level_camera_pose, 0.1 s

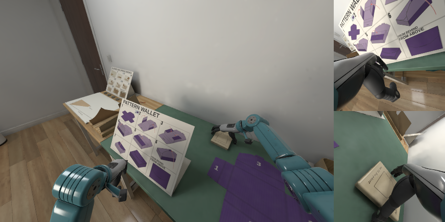R 353 518 499, 11 98 18, -77 -3 64, 96, tips 15 -21 118, 21 114 120, 4 115 121. L -173 465 218, 0 100 -4, -1 -4 -100, 28, tips 16 -18 106, 16 -77 108, 6 -44 74. Base. Camera 1383, 0 54 84, 100 0 0
R588630375511598518423497564096t500500500i500500500m500500500 L457616304500600496499496400028t500500500i500500500m500500500 B500500500

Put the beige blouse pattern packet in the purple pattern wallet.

R588629375t500511506i500488506m500487505 Lt499500500i501500500
